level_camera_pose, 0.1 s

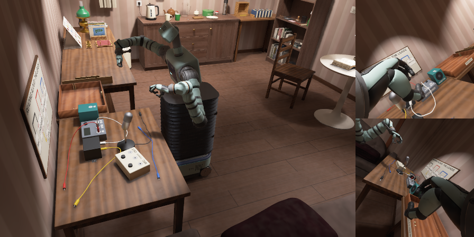R -403 774 1847, 11 92 -37, -6 -36 -93, 14, tips 14 21 90, 14 59 91, 5 36 62. L -117 733 1367, -59 76 27, 80 59 10, 15, tips 14 -20 91, 14 -59 92, 5 -37 62. Base. Camera 998, 2 55 83, 100 -4 0
R399694712511592463494464407014t500500500i500500500m500500500 L471683592441576527580559510015t500500500i500500500m500500500 B500500500

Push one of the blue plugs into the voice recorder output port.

R400693711511592463494464407014 L471684591441576528580559510015t499501500 B497532499
